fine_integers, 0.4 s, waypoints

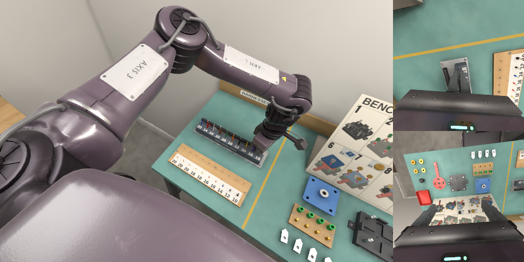R 482 -354 322, 0 0 -100, 0 100 0, 110. L 515 43 56, 0 0 -100, -97 24 0, 4. Base. Head 35 54. Camera 116 40 642, 47 33 -81, 57 -82 0
48212,-35355,32173,6,-31394,-28,11000,51459,4275,5588,19316,-24769,-56,409,0,0,0,6097,9488

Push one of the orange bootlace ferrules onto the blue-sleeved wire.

48233,-35377,32156,3,-31404,-15,11000,51456,4216,5572,19315,-24770,-55,1709,8,-4,-2,6075,9488
